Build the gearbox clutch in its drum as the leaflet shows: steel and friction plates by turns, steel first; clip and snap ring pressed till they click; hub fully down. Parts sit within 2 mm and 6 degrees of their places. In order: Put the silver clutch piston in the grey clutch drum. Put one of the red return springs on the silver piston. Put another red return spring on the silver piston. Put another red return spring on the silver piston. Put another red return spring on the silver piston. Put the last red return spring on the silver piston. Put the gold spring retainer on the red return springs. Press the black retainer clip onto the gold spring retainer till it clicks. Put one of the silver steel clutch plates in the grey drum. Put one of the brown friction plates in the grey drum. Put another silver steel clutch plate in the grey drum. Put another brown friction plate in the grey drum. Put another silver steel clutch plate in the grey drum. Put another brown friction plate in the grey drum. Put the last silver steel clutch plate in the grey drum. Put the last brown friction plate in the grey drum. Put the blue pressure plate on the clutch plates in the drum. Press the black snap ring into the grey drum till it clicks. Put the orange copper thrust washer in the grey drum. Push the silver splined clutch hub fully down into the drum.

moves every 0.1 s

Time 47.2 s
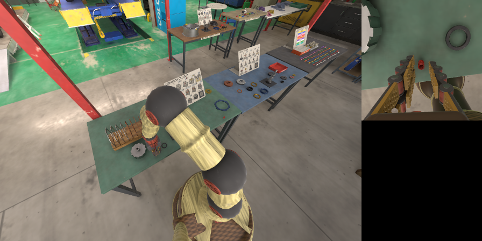C554 R452721339500600500590500543028e488560306

hold
hold
hold
R501499500500500500472
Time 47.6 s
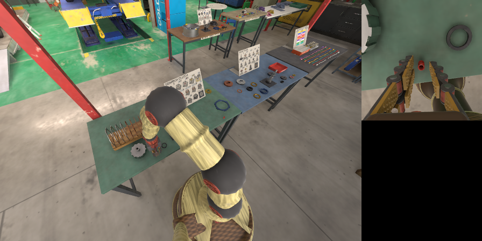C554 R451722339500600500590500543028e488560306

hold
R502498499
hold
hold
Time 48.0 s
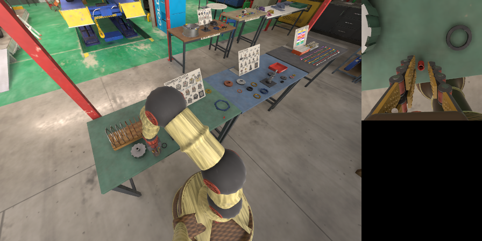C554 R452722339500600500590500543019e488560306

R501499499
hold
hold
hold
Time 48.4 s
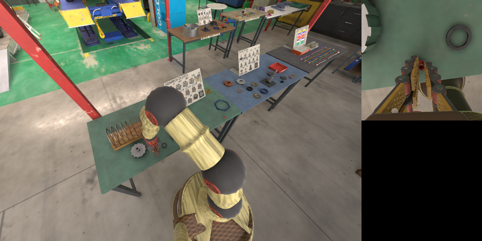C554 R452722339500600500590500543009e488560306

hold
hold
hold
R501493499
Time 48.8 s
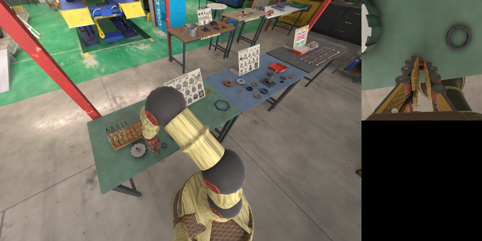C554 R451722339500600500590500543009e488560306

R502485501
R504469507500499500500
R509457516500498500500
R515456531500498500500
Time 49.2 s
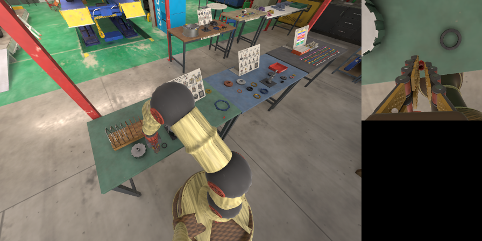C554 R453711342500600500590500544009e495553303

R522464544500497499500
R525474553500496499500
R526482557500496499500
R527488557500496499500
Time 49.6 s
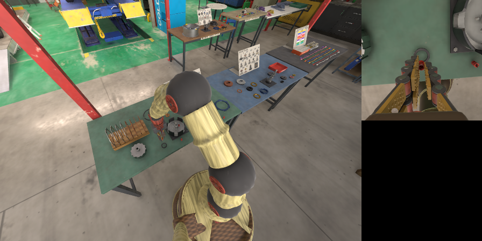C554 R462699363499600499587501548009e503550309

R527490557501496499500
R528493557501496500500
R528495557501497500500
R527502555501497499500
